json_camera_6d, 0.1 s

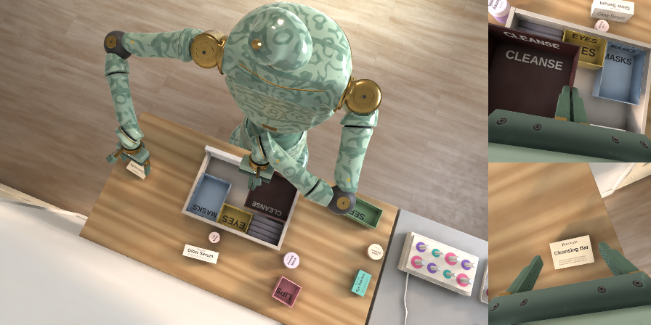R -416 10 1300, -17 52 84, -85 -50 14, 98. L 28 83 1200, -16 64 75, -93 -34 10, 2. Base. Camera 2094, -1 -25 -97
{"right": {"position": [-0.416, 0.010, 1.300], "rotation": [-0.496, 0.690, -0.526, -0.852, -0.505, 0.141], "gripper": 0.098}, "left": {"position": [0.028, 0.083, 1.200], "rotation": [-0.322, 0.687, -0.651, -0.934, -0.344, 0.099], "gripper": 0.002}, "base": [0.000, 0.000, 0.000]}

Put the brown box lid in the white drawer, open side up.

{"right": {"position": [-0.416, 0.010, 1.300], "rotation": [-0.496, 0.690, -0.527, -0.852, -0.505, 0.141], "gripper": 0.098}, "left": {"position": [0.027, 0.087, 1.203], "rotation": [-0.329, 0.679, -0.656, -0.931, -0.351, 0.104], "gripper": 0.000}, "base": [0.000, 0.000, 0.000]}
